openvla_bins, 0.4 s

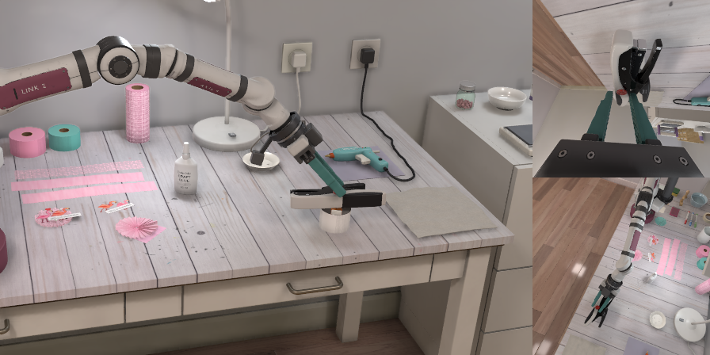R 141 17 1738, 64 70 32, -3 -39 92, 31. Camera 889, 5 -89 -45

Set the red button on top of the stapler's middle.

120 91 109 127 127 129 225
